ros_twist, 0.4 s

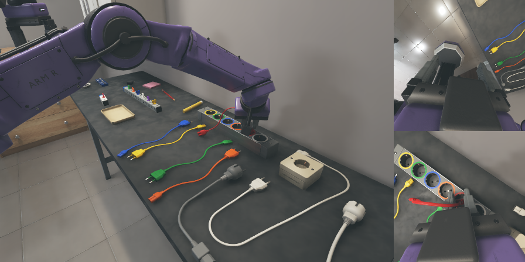R 563 -686 67, 57 1 -82, 0 -100 -1, 24. L 482 -95 316, 0 0 -100, 0 -100 0, 94. Camera -105 -640 430, 85 16 -51, 16 -99 -5

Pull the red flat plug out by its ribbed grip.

right_twist: {linear: {x: -0.001, y: -0.001, z: 0.011}, angular: {x: 0.00, y: 0.00, z: 0.00}}
right_gripper: {position: 0.013}
left_twist: {linear: {x: 0.000, y: -0.001, z: 0.000}, angular: {x: 0.00, y: 0.00, z: 0.00}}
left_gripper: {position: 0.094}
